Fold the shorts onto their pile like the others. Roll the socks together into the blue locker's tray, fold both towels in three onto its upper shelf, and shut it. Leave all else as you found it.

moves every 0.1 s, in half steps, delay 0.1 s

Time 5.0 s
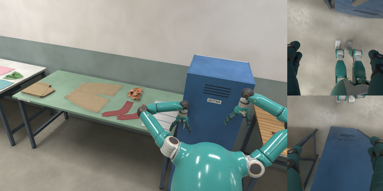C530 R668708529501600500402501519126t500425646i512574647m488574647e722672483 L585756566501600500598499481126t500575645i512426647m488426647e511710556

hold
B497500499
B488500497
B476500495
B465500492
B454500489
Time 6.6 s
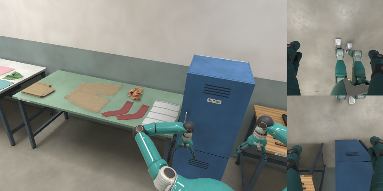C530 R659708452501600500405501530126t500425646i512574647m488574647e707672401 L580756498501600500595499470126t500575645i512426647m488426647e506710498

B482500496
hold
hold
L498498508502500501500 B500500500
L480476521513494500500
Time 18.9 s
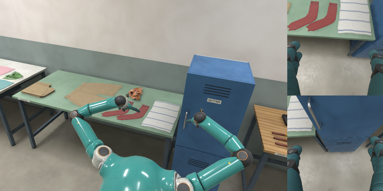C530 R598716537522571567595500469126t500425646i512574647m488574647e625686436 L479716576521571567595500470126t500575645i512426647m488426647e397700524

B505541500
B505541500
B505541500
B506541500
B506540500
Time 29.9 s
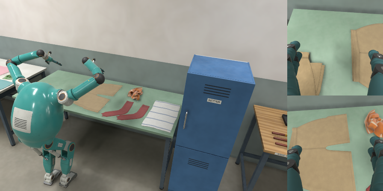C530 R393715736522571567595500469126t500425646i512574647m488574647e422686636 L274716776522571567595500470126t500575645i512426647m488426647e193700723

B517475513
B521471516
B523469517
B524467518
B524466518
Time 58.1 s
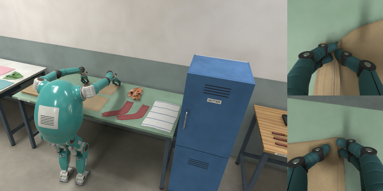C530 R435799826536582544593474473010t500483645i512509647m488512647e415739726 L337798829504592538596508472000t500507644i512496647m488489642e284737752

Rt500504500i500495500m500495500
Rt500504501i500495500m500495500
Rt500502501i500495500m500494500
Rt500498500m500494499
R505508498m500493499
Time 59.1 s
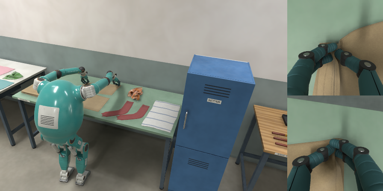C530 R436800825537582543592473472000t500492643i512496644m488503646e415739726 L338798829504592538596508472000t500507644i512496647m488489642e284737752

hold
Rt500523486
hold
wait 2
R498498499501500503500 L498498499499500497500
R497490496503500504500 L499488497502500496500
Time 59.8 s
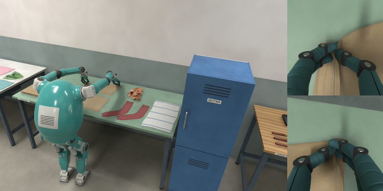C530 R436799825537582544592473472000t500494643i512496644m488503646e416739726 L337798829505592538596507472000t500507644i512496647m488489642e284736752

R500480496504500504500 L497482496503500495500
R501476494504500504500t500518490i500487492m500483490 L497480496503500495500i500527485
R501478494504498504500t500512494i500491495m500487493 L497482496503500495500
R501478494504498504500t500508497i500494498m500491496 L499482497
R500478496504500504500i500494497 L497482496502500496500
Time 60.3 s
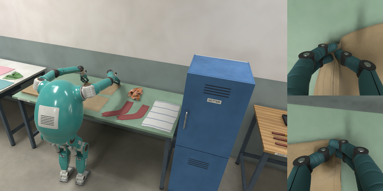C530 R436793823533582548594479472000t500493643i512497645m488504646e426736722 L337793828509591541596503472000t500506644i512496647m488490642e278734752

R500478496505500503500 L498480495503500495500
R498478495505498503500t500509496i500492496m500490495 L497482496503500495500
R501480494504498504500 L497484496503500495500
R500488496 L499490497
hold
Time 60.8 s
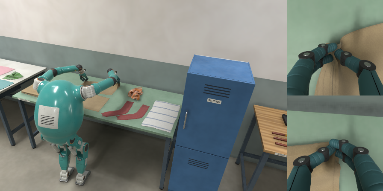C530 R436788822530581551594482472000t500493643i512497645m488504646e432734720 L337788827512590543596500472000t500506644i512496647m488490642e273733753

hold
hold
hold
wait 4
R497484492504500502500 L498492495503500499500
R496466482507498504500 L496486489505498498500
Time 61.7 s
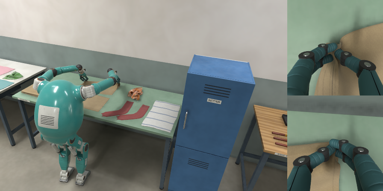C530 R435787822530580552594483472000t500493644i512497645m488504646e434733719 L337788826513589543596500472000t500506644i512496647m488490642e272733753

R498458477507496504500 L496482487508498497500
R496460478507496504500 L498482486508498497500
R495460479507498504500 L497482487507498499500
R495460479504498504500 L497484487507498499500
R495460479506496505500 L497482487508498497500
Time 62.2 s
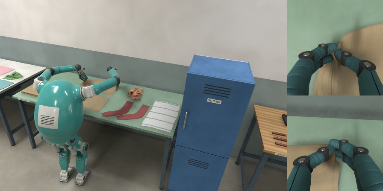C530 R434775815525578558596489474000t500493644i512497645m488503646e444729712 L336782823514585551596500474000t500506644i512496647m488490642e265731752

R494460477507496504500m500490495 L496482485508498497500
R494464472507496504500 L496482482508496497500
R492466471509496504500 L496486480508496497500
R493468470510496503500 L496486480510496498500
R492468467510496503500 L496484480510496498500
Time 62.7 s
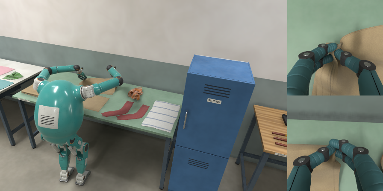C530 R432765808520573565597494477000t500493644i512497645m488503646e452725704 L335778818514580558597500477000t500506644i512496647m488490642e260729751

R492468467512496504500 L495484479510496498500
R491468469511496505500 L495484479510498498500
R491470469509496504500 L497484479510498498500
R493470470508496502500 L496486480508496497500
R496482482506498501500 L497492487505498498500
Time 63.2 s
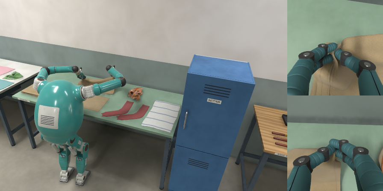C530 R429757800516567572598499480000t500493644i512497645m488503646e459722694 L334774813514575565598500480000t500506644i512496647m488490642e255728750

hold
R500500500
hold
hold
R500500500
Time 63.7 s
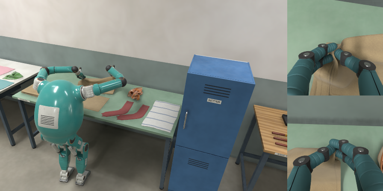C530 R429756799515567573598500480000t500493644i512497645m488503646e460722694 L334774812514574565598500480000t500506644i512496647m488490642e254728750

hold
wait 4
B497502498
B489507494
B479514488
B470521483
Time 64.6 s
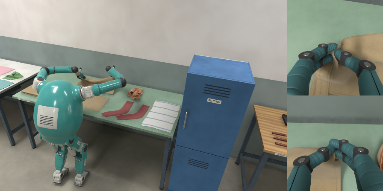C530 R429757794516567572598500478000t500493644i512497645m488503646e457722687 L334774809515575565597500478000t500506644i512496647m488490642e253728747

B462526479
B456530475
B451533472
B449535470
B448536470
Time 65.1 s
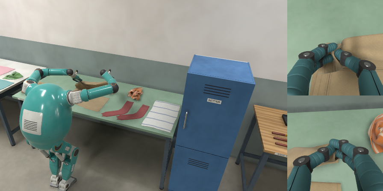C530 R421756763524567571595500469000t500493644i512497645m488503646e439722654 L328774787521574563595500468000t500506644i512496647m488490642e242728734

B449535471
B451533472
B456530475
B462526478
B471520483
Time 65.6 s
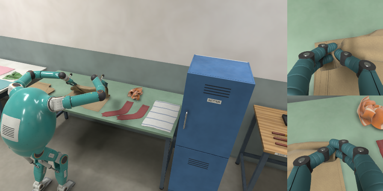C530 R409756730531566568591500459000t500493644i512497645m488503646e418722622 L319773764528574561591500458000t500506644i512496647m488490642e229728722

B479514487
B488508493
hold
hold
hold
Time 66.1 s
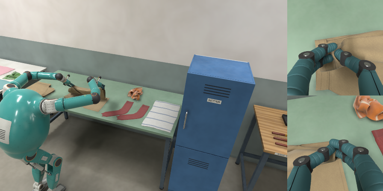C530 R408756725532567567590500457000t500493644i512497645m488503646e412722615 L319774761529574560590500457000t500506644i512496647m488490642e226728719

hold
hold
hold
hold
hold
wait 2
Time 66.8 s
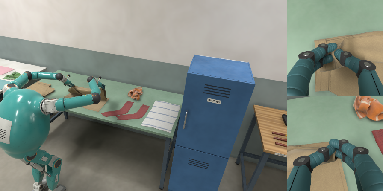C530 R408756725532567567590500457000t500493644i512497645m488503646e412722615 L318774760529574560590500457000t500506644i512496647m488490642e226728719

hold
R497512487 L499506497503500499500
R492522476503500499500 L496514494508500497500
R490528470504500497500 L496516491509500496500
R492526471504500497500 L497514492509498496500
R492528471503498499500 L496516494509498496500
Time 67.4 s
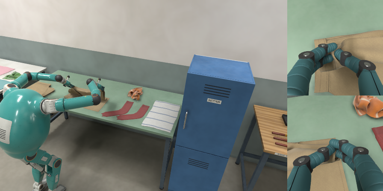C530 R406761720533565569590499457000t500493644i512497645m488503646e414723610 L318776759531570564590500457000t500506644i512496647m488490642e225731719

R492526471503498499500 L497518492508500497500
R489526472503500499500 L497516492508500497500
R489526472503500499500 L497514492509500496500
R490528470503500499500 L495516493509498496500
R492528471503500499500 L496516494509498496500
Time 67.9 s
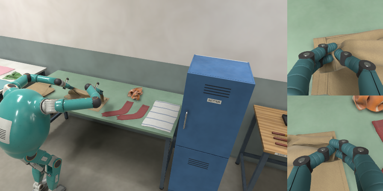C530 R403769712533562571591500458000t500493644i512497645m488503646e416725603 L317781757532563570591500458000t500506644i512496647m488490642e223735718

R493530474503500499500 L497516492508500497500
R493532479504500497500 L497518492508500497500
R493530479504500497500 L497516492509500496500
R493530479503500499500 L497516492509500496500
R493532479503500499500 L495516493509500496500
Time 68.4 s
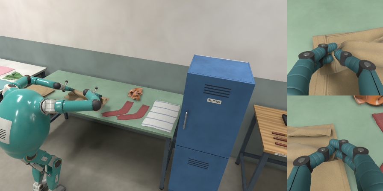C530 R401777705534560573591500458000t500493644i512497645m488503646e416729598 L316785755534556575591500458000t500506644i512496647m488490642e222740717

R493534479504500497500 L498518490509500496500e501506498
R493532479504500497500 L504520487509502496500e521458508
R493532479 L504516488507502495500e543408513
R493530479503500499500 L503518486504500496500e563386507
R492528480 L497514492506498496500e585382496
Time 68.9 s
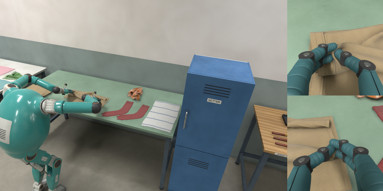C530 R399785700535557575591500458000t500493644i512497645m488503646e417732594 L317790752538549579590499457000t500506644i512496647m488490642e230725719

R496520487503500499500 L489508504e568412489
R498510495 L489502508502498501500e526458493
R498500499 Le505490498
hold
hold
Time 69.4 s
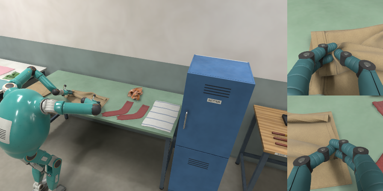C530 R398788698535556575591500458000t500493644i512497645m488503646e417734593 L315791752537547580591500458000t500506644i512496647m488490642e238714718

hold
hold
hold
hold
R504478513500498500500 L502490510500498500500
R509456527 L505478521499498502500
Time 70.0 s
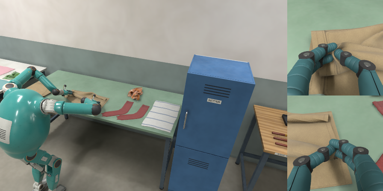C530 R399786699534556576591500458000t500493644i512497645m488503646e417733594 L316790753537547580591500458000t500506644i512496647m488490642e238714718

R511446532500498500500e500472513 L507472526497498501500
R509448531500496500500e499470515 L507474526497496501500
R509448531 L506474523
R509450531500498500500 L507478521497498501500
R509444531500496500500 L507472526
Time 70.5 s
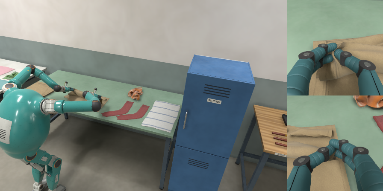C530 R401770709532556576592500461000t500493644i512497645m488503646e416727598 L318782760534549580592500461000t500506644i512496647m488490642e238709717

R509448531 L507476526500496500500
R509448531500498500500 L506474523500496500500
R508450533500498500500 L508476524497498501500
R511458541500498500500 L508478529497498501500e509486496
R513468549501498498500 L509482531e513488496
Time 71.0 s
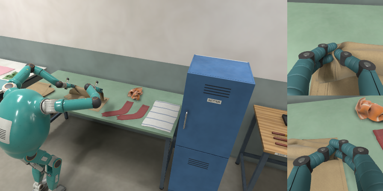C530 R404758719531556577593500463000t500493644i512497645m488503646e415723604 L320776768532550580593500463000t500506644i512496647m488490642e239705716

R516472553503496499500 L512484535500498500500
R515470555 L509486536497496501500
R513468554503498499500e488492541 L510484534
R513470554503498499500 L510484534500498500500
R515472555t500511494i500491495m500489494 L510484534500498500500
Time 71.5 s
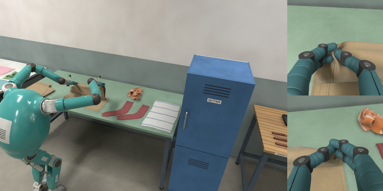C530 R408751733529555578594500465000t500493644i512497645m488503646e412722615 L322772776530551581594500465000t500506644i512496647m488490642e242704715

R515472555502498501500t500510496i500492496m500490495 L510486534497498501500
R513470554503496499500 L512484535
R514470552 L510484534500498500500
R514472552503498499500 L510484534499496502500
R513474549t500510495m500489495 L509486531
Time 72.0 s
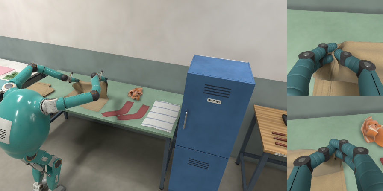C530 R411743748527553580595500467000t500493644i512497645m488504646e407721628 L325768786527553580595500468000t500506644i512496647m488490642e246705715

R509484531 L506490519
L501498507
R500498500
hold
hold
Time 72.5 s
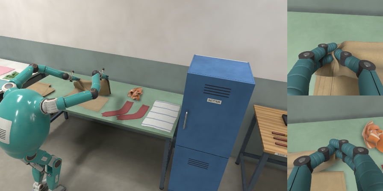C530 R412741752528553580595500467000t500493644i512497645m488503647e405721631 L326767788527553580595500468000t500506644i512496647m488490642e247705714

hold
hold
R503498499
hold
L499500502
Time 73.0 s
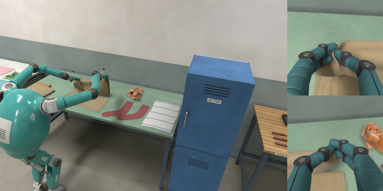C530 R413741752528553580595500467000t500493644i512497645m488503647e405721631 L326767788527553580595500468000t500506644i512496647m488490642e247705714

hold
hold
hold
hold
hold
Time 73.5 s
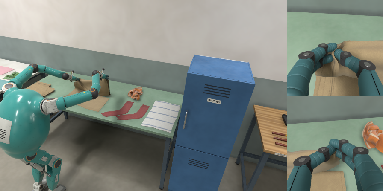C530 R413741752528553580595500467000t500493644i512497645m488503647e405721631 L326767789527553580595500468000t500506644i512496647m488490642e247705714

hold
hold
hold
hold
hold
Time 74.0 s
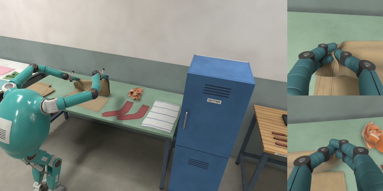C530 R413741752528553580595500467000t500493644i512497645m488503647e405721631 L326767789527553580595500468000t500506644i512496647m488490642e247705714

hold
hold
hold
R495512484 L497510492
R491524469 L496520485501502498500
R492530462500502500500 L494524481503502499500
